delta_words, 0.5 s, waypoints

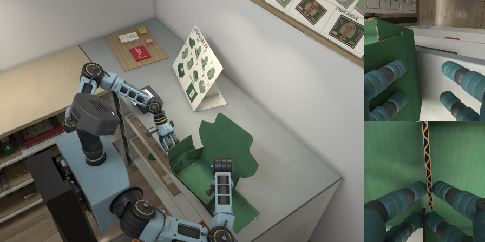R 148 1350 822, 7 100 6, -66 0 75, 4, tips 18 -5 131, 19 16 131, -19 8 131, -19 -9 131. L -75 1308 1041, 31 82 -48, -45 57 68, 34, tips 18 25 131, 19 -26 131, -19 -26 131, -19 25 131. Base. Camera 1394, -2 73 68, 100 2 0

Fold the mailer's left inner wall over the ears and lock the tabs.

R right 0 close 4t500521486i500467481m500468477r500532477 L right 0 open 1t500500500i500500500m500500500r500500500 B500500500
